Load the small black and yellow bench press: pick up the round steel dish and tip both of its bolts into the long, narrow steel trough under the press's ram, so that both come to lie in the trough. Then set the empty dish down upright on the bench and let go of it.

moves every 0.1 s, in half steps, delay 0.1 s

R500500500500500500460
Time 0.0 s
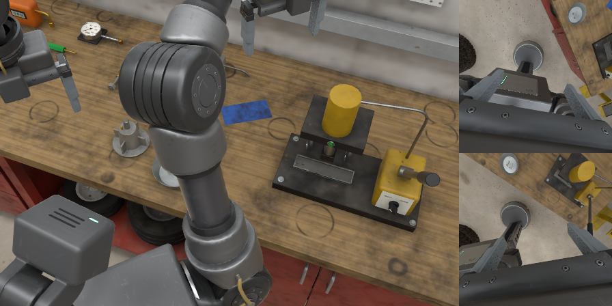C555 R525637401500600500591500542110e487605347 L435634356500600500591500542110e392606299

R505504503498500498460
R510512508491498494460
R519524514483498487460
R525534519474498483460
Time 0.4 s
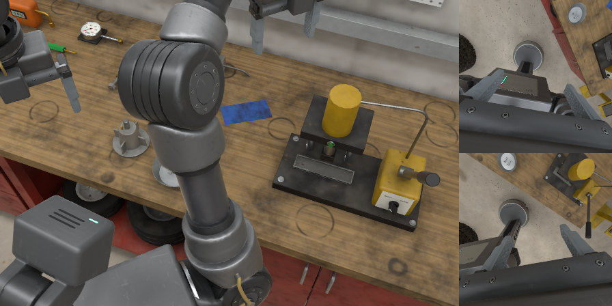C555 R526638402503600496590499543079e487606349 L435634356500600500591500542110e392606299

R529542522465496479460
R529548522458494474460
R526550519453494471463
R519548512451494470500
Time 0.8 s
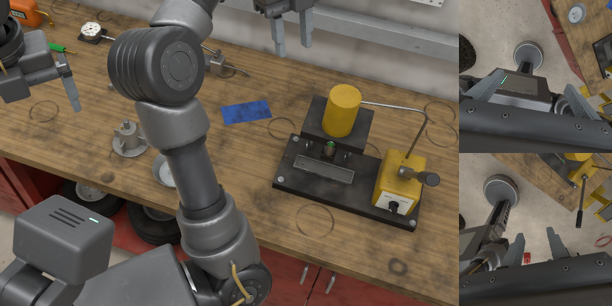C555 R533648407521592468588497547026e477617369 L435634357500600500591500542110e392606299

R512544508449494470500
R508540507447496472500
R501538506447496472500
R497538505448496474500
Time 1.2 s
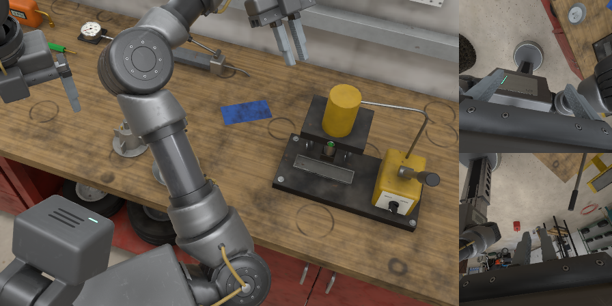C555 R535655408536573442586497550017e467633383 L434634356500600500591500542110e392606299

R493538504446496475500
R489534504446498475500
R482534504446498475500e462654545
R480534504446498475500e468662533
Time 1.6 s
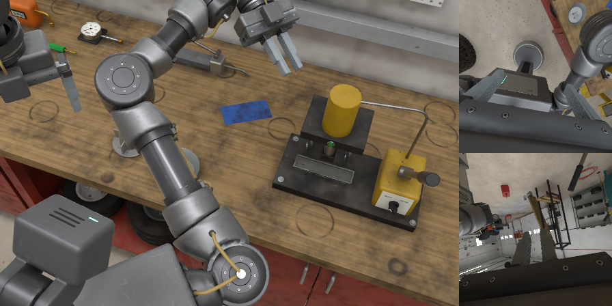C555 R533663409548539421585501553017e458660396 L435634357500600500591500542110e392606299

R478534503444500475500e478672523
R476534503444502475500
R476534503444502475500
R475534505446502477500
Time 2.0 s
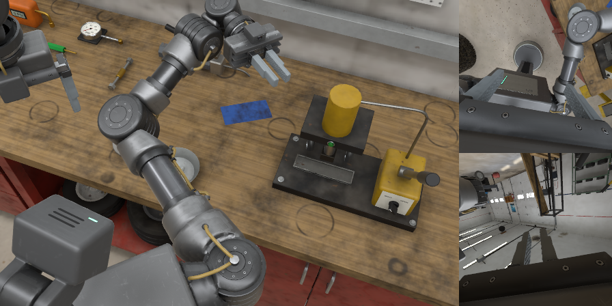C555 R528670410551498414586507551017e453693402 L434634357500600500591500542110e392606299

R473534506446504477500
R468536505444504475500
R466536505444504475500
R464536506446504475500
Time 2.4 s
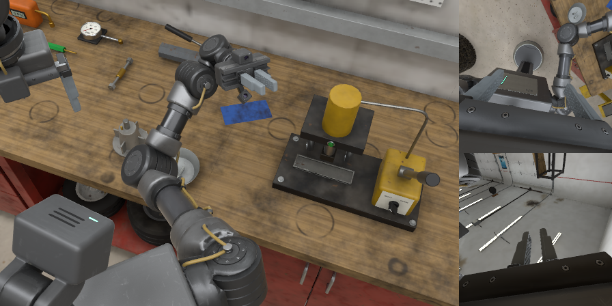C555 R523676411546458422588511546017e459730398 L435634357500600500591500542110e392606300

R464534506448506474500
R463536508446508475500
R463536510446508475500
R459538511445508473500
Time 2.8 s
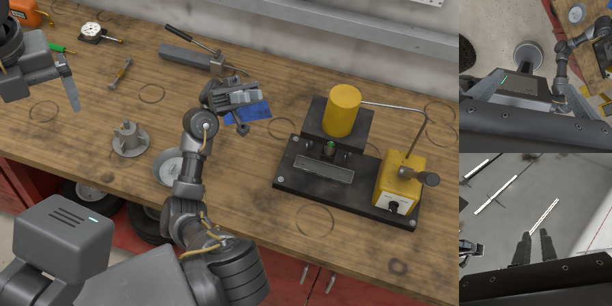C555 R515684413533425442592512537017e476762384 L435634357500600500591500542110e392606300

R457538511447508472500
R456540513447508472500
R456542515449508472500
R454546516449508470500
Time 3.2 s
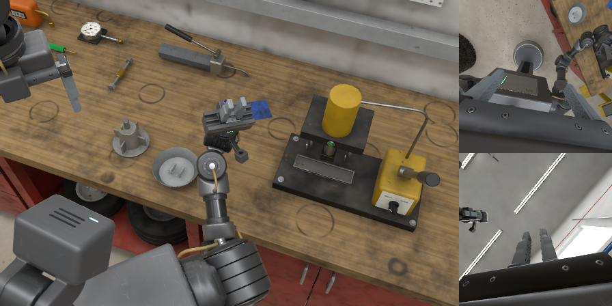C555 R507691415515405473595507529017e500780366 L435634357500600500591500542110e392606300

R453550518449508470500
R453554518448508468500
R453556518450508468500
R453558518450508468500
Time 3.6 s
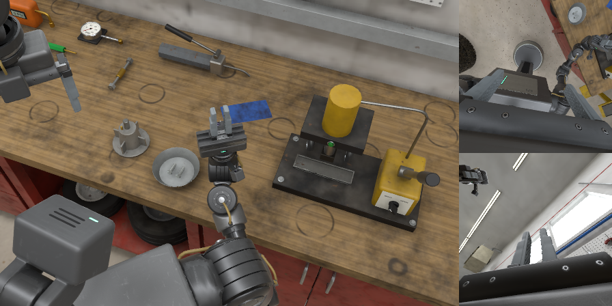C555 R497702419494401509597496523017e520786349 L435634357500600500591500542110e392606300

R451564521450510468500
R451570521450510468500
R451574519452508467500
R452578516452506465500e552486456
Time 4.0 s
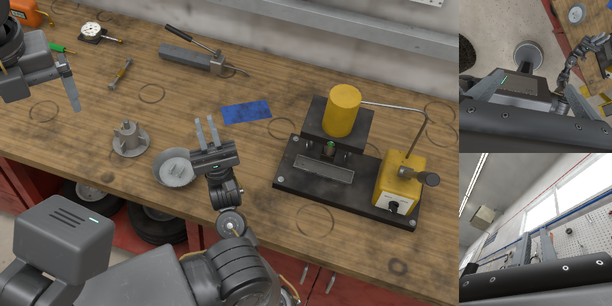C555 R488715423475413543596482520017e534785335 L435634356500600500591500542110e392606300

R454584516452506465500e547486461
R456588515452508465500
R456592515452506465500
R458596513451506463500
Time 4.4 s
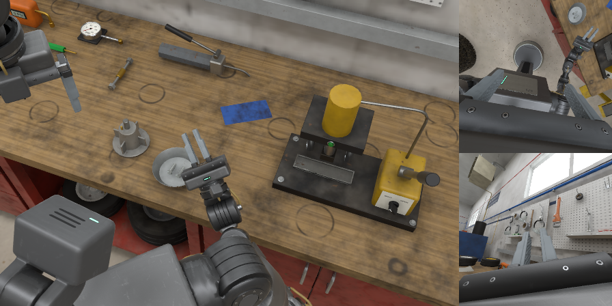C555 R479732426460440569591467524017e543783327 L435634356500600500591500542110e392606300

R459600511451504463500
R458604507451504463500
R458602505452504465500
R458606503451502463500
